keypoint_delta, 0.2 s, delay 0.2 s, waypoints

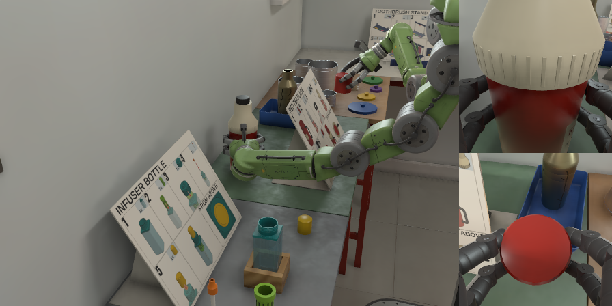R 430 615 1846, -72 69 8, 11 0 99, 53, tips 19 -34 146, 18 35 146, -18 35 146, -18 -34 146. L 29 706 1504, -1 18 98, 100 0 1, 84, tips 18 51 147, 18 -49 146, -18 -49 146, -18 50 146. Base. Camera 815, -1 45 90, 100 2 0

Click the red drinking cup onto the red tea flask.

R430380474504500506496500478t500532489i500452479m500453479r500547479 L501501500483498501512498499t500456492i498557479m498559479r498439480 B500499500
